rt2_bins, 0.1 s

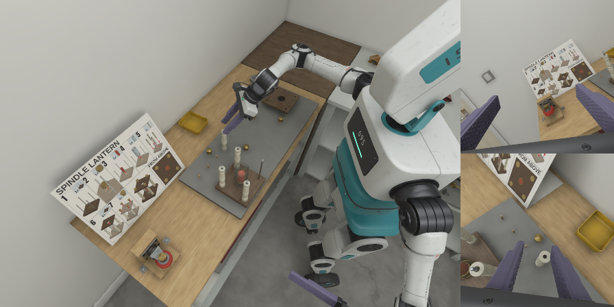R 559 -210 202, 54 8 -84, 14 -99 -1, 46. L 418 418 315, 83 -55 -7, -53 -75 -40, 128. Base. Camera 553 500 1012, -1 -58 -82, -100 0 2

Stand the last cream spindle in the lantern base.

0 129 124 124 128 128 126 164 128 128 128 128 128 128 0 128 128 128
